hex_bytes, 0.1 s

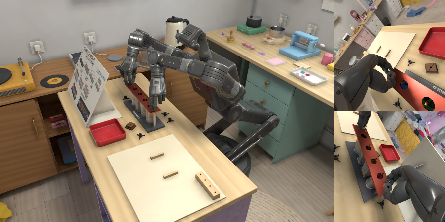R -192 744 1351, 0 100 0, -37 0 -93, 22, tips 15 27 124, 24 63 125, 6 64 125, -10 43 56, -22 42 51. L -58 743 1115, 0 100 0, 2 0 100, 22, tips 15 -29 124, 24 -66 125, 6 -65 125, -10 -43 56, -22 -42 51. Base. Camera 878, 0 57 82, 100 0 0

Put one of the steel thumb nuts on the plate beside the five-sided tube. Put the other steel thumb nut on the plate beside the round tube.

8008008007EB7FC975ECB8008008008008008008008008008008008008008008008008008008057FD98FEDA800800800803814800800800800800800800800800800800800800
